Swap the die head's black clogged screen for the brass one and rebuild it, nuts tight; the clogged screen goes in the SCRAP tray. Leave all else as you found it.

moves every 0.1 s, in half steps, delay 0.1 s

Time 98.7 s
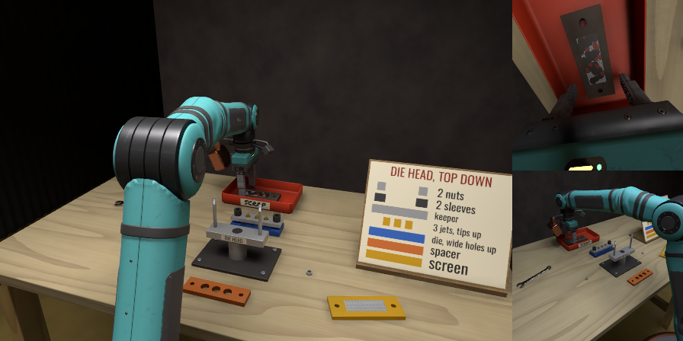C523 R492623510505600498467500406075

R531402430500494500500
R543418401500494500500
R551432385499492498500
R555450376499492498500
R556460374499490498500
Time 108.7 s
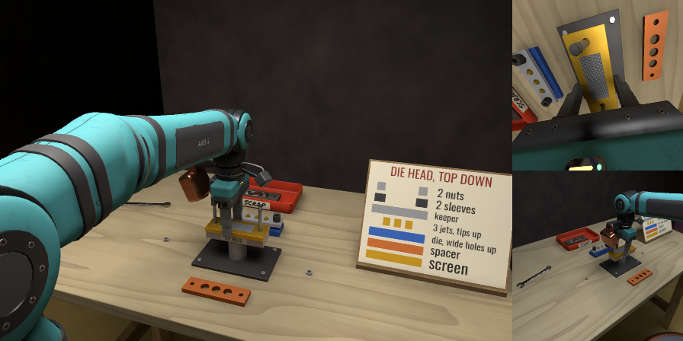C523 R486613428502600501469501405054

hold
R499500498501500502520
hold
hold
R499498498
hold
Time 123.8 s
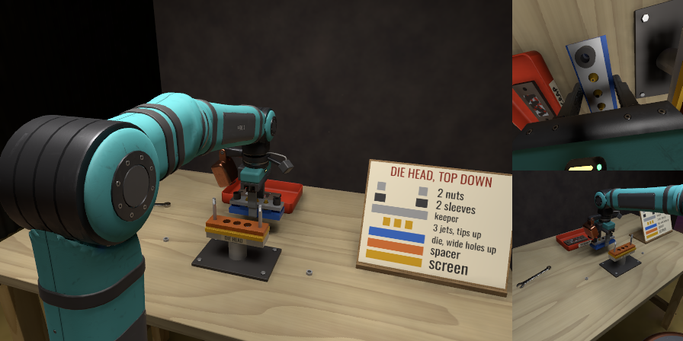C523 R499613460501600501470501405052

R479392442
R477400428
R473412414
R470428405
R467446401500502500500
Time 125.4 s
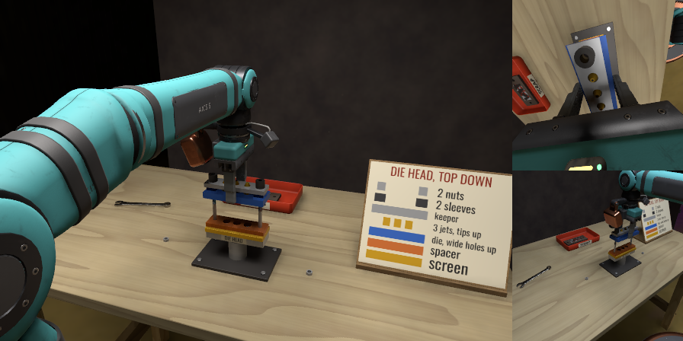C523 R489591427501600501469501405052

R499508498
R499512498
R499518498
R499522498
R499520498
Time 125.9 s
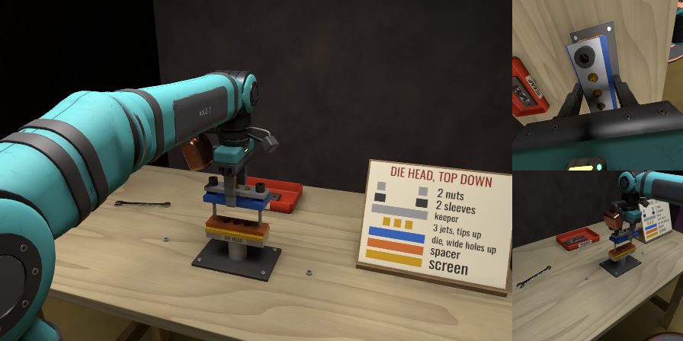C523 R489595427501600501469501405052

R499516498
R499508498
hold
hold
hold
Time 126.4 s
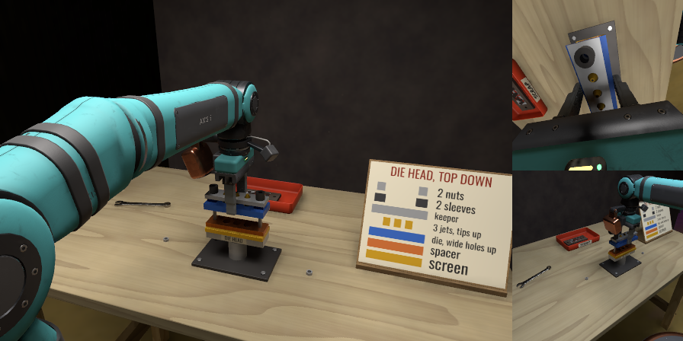C523 R489598427501600501469501405052

R499508496
R499524496
R499538496
R499540498
R499530498
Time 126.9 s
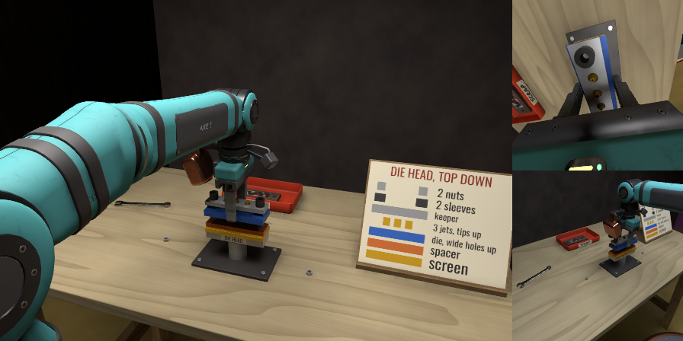C523 R489604427501600501469501405052

R499520498
hold
hold
hold
hold
hold
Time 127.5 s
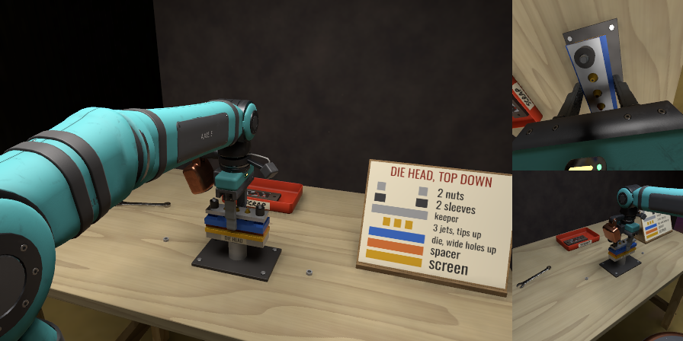C523 R489607427501600501469501405052

hold
hold
R501496497
hold
hold
R499500498500500500520
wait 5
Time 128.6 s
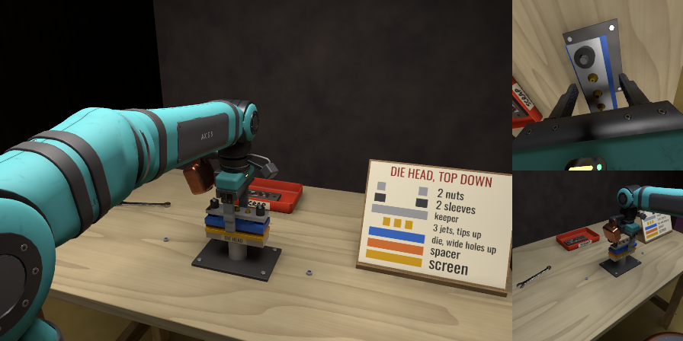C523 R489608427501600501469501405072

R499476498500500500488
R499452498
R497422499
R490408501
R471414509
R449432519
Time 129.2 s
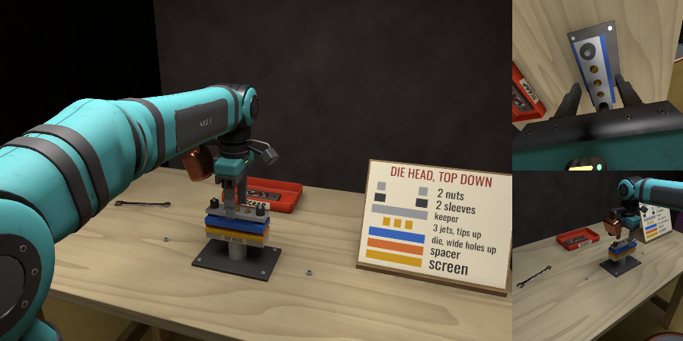C523 R488596427501600501469501405060

R421464530
R399492539
R388522543
R384542544
R388560543
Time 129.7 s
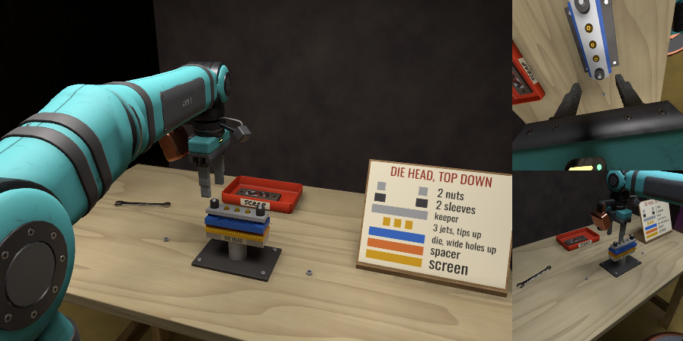C523 R471592435501600501469501405060

R394572541
R401584537
R408592534503498501500
R421600530
R434604524
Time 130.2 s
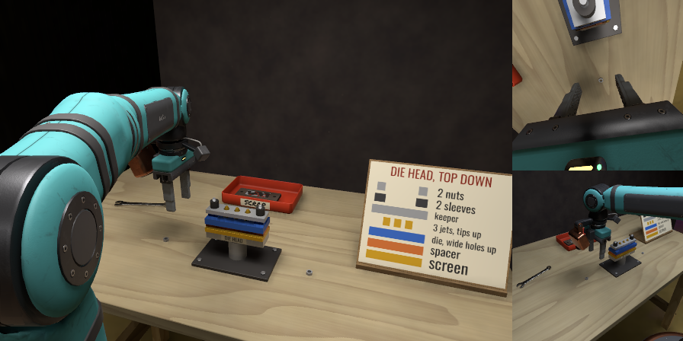C523 R450607443501600501469501405060

R457598516
R475582508500500500500
R490550501
hold
R499506498
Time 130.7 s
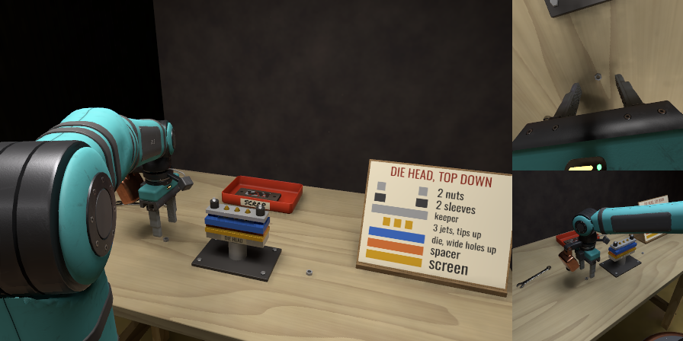C523 R442625446501600501470502405060

hold
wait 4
R502498499
hold
hold
R499514498500500500466
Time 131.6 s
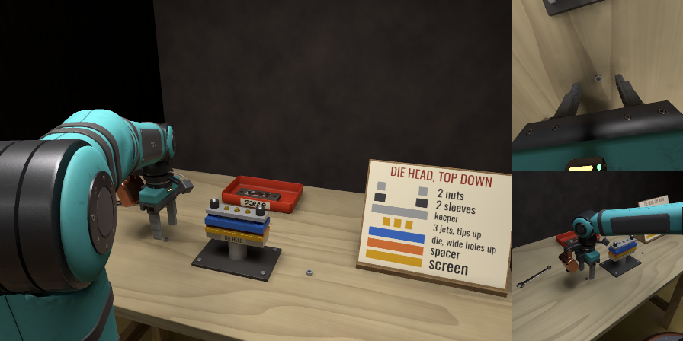C523 R442625446501600501470502405060

R499530498
R499538498
R499532498
R499520498
hold
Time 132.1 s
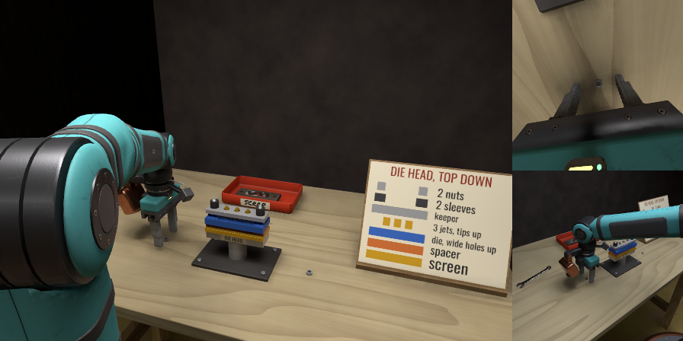C523 R442631446501600501470501405048

hold
hold
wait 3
R501498497500500500474
hold
hold
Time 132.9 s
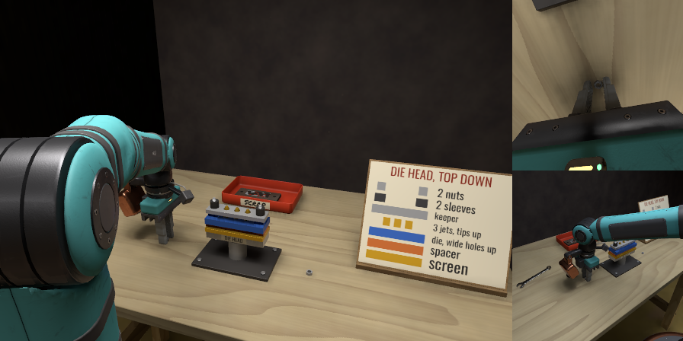C523 R442632446501600501470501405012

hold
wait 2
R499474498
R501448497500498500500
R507414496500494500500
R516392491500490500500
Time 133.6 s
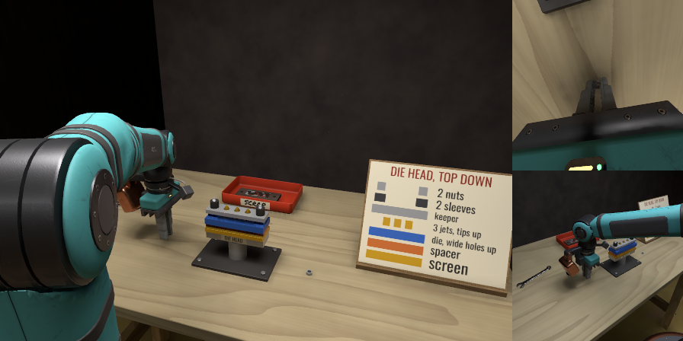C523 R443625446501600501471501404012

R529378487500488500500
R543374481500486500500
R560380476500486500500
R573388471500484500500
R589400466500484500500
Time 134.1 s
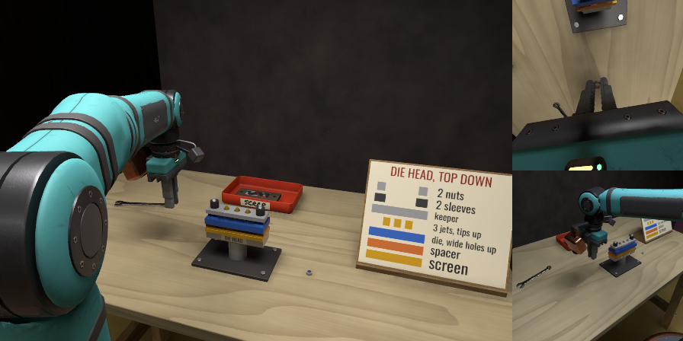C523 R452601442501600502480502402012

R600412459500484500500
R610426454500484498500
R616442452500484498500
R621458452500482498500
R624470451500484498500
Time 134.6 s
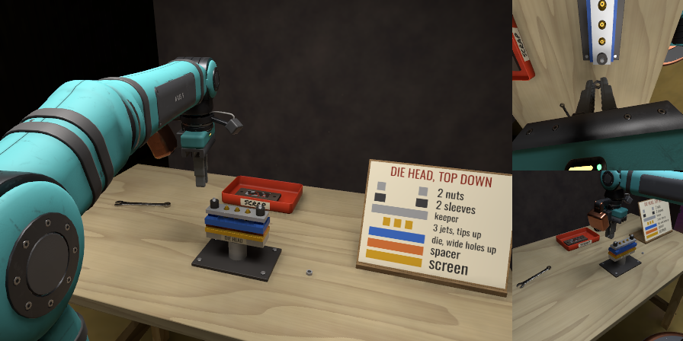C523 R474586434500600502492502400012

R626486448500484498500
R626500449498486498500
R615522454498488498500
R594536463498490498500
R562544475
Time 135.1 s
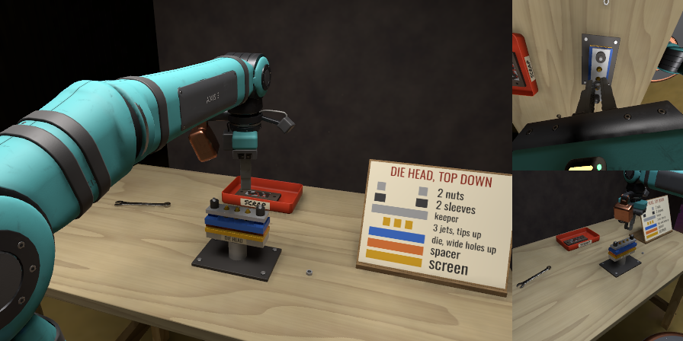C523 R498587425500600502502502400012

R532540485
R512528494
hold
hold
hold
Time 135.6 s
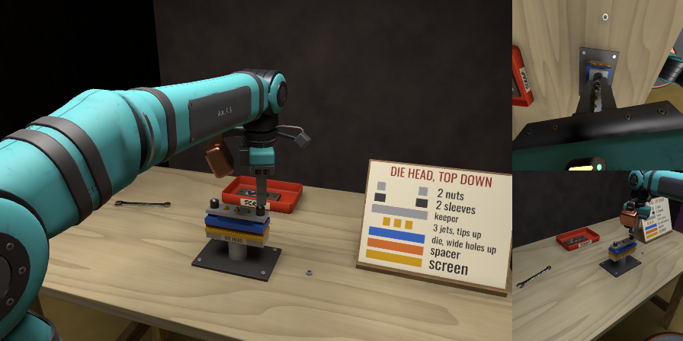C523 R502593423501600501503501400012

hold
R498500498
R498504498
R498508498
R498510498
R498508498
R498508498
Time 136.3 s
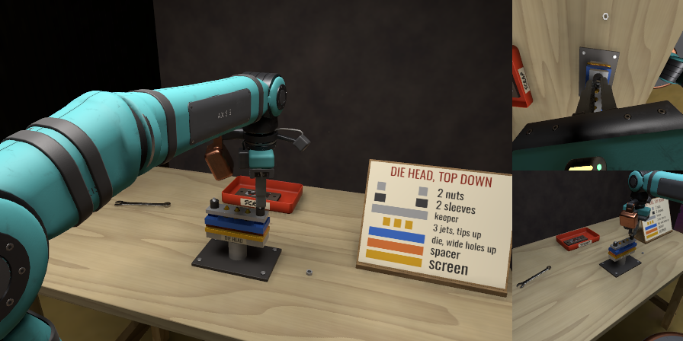C523 R502594423501600501503501400012

hold
R500502498
hold
hold
R500500498502546500500
R500500498502592500500
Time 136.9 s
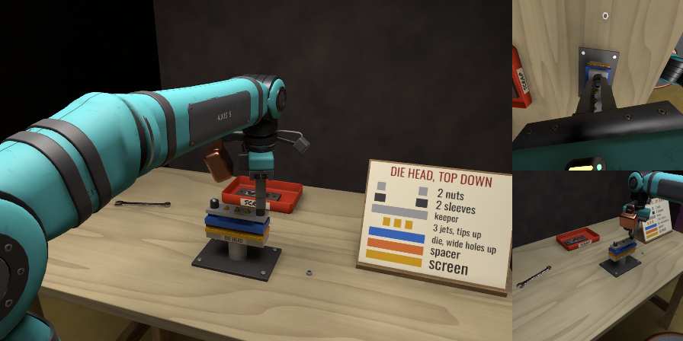C523 R502595423501600501500501400012

R500500498502630500500
R500500498502642500500
R501500497502644499500
R502500499502646499500
R501500499501646499500
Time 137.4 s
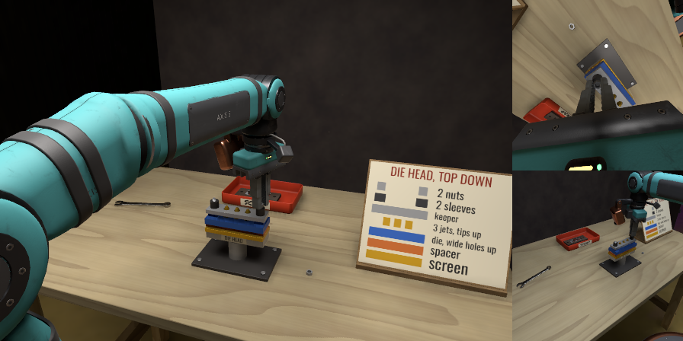C523 R502595423501600500418501443012

R501500498501646498500
R501500498501646498500
R502500498500646498500
R502500498500646498500
R502500498500646498500
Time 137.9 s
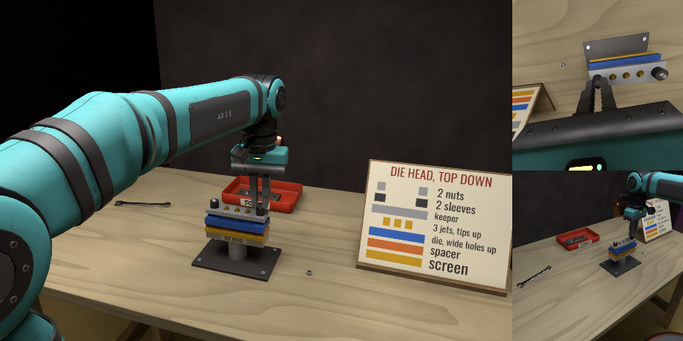C523 R502595423501600499409501542012

R502500499499646498500
R502500499499646498500
R503500497499646499500
R502500497498644499500
R503500497498644499500
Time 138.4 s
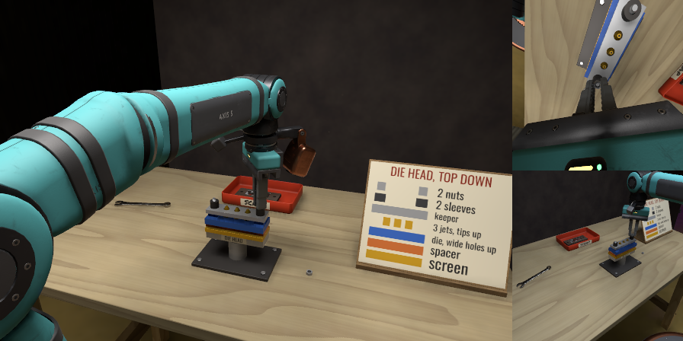C523 R501595423499600499490501599012

R502500498498646500500
R502500498498646500500
R501500497497638499500
R503500496497600499500
hold
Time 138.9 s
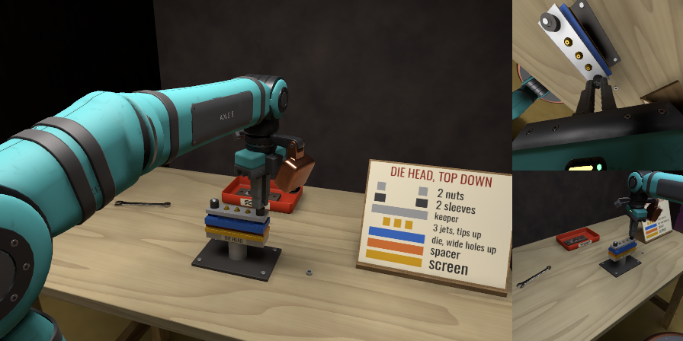C523 R502595423498600500576501565012

R501500496500520500500
hold
hold
hold
R502500497498500499510
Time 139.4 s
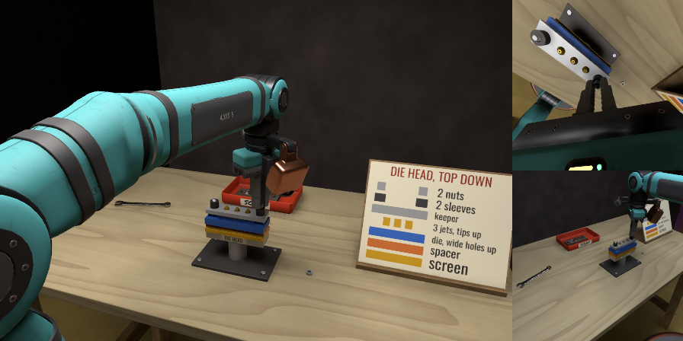C523 R502595423498600500582501558012

hold
hold
hold
R500498497500476500500
R498498496500430500500
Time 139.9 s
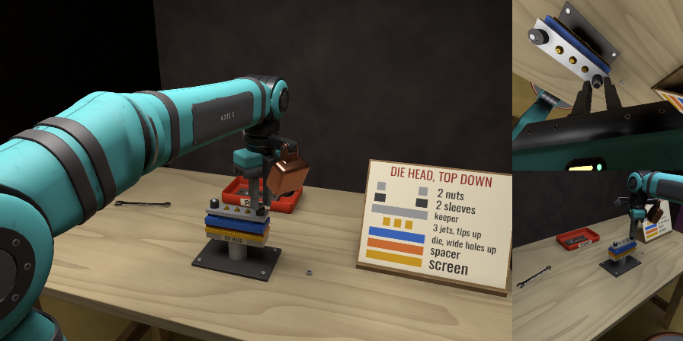C523 R502595423499600499581501559022

R498498496500388500500
R499498499500362500500
R499496498500356500500
R499496498500354500500
R499496496500354500500
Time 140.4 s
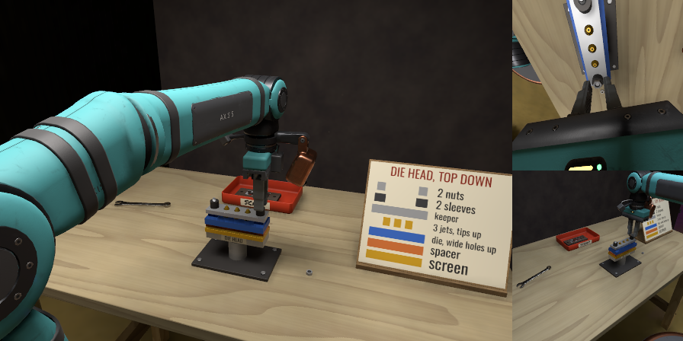C523 R502595423500600498504502600022

R500498496500354500500
R500498498500354500500
R501498498500354500500
R499498497500352500500
R500498497500352500500
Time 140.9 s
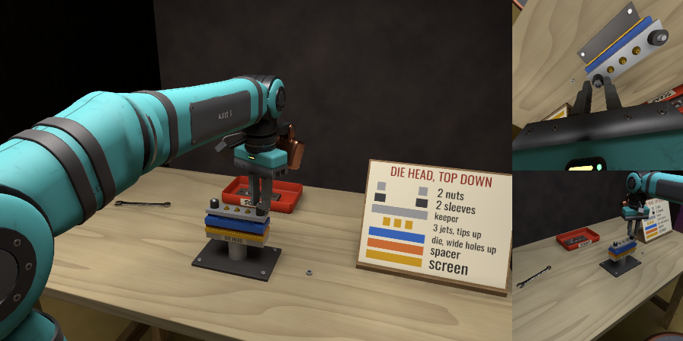C523 R502595423502600498416502554022

R499498498501354502500
R500498500501358502500
R500498500500360502500
R500498498500360500500
R499496498500360500500
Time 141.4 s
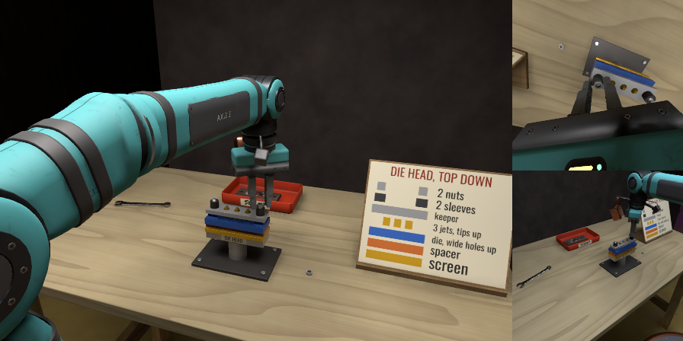C523 R502595423502600500410502456022

R499496497500360500500
R498496499500360500500
R499498498500360500500
R497498499500370500500
R497498499500410500500
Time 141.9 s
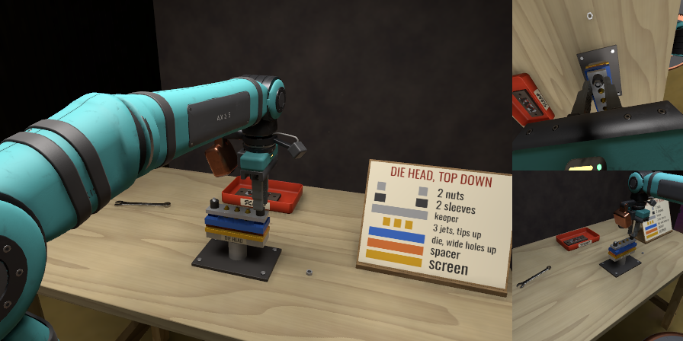C523 R502595423501600502488502401022

R500498498500452500500
R500498498
hold
hold
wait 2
R498498498500500500478
